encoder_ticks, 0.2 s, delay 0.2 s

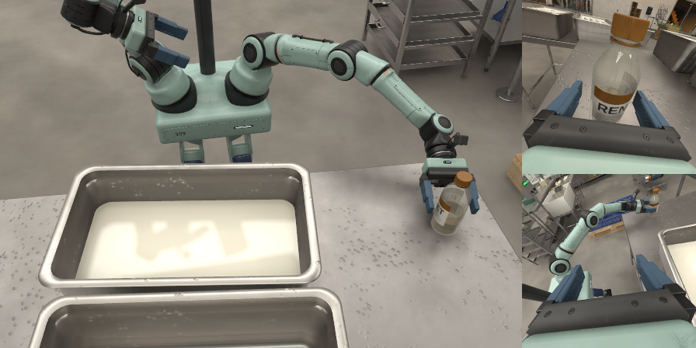R joints -36 -3 -26 86 37 87 103, 299 -75 351, -2 86 -50, 99 -4 -12, 94. L joints 30 51 -14 46 92 47 70, 637 500 68, 95 -19 -24, -20 -98 0, 92. Torso joints 308. Camera 1297 -69 912, -70 12 -70, 17 98 0
1636,2010,1750,3030,2469,3037,3220,94,2385,2624,1894,2573,3091,2585,2849,92,308

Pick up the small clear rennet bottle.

1636,2010,1750,3030,2469,3037,3221,94,2386,2627,1894,2567,3089,2587,2853,49,308
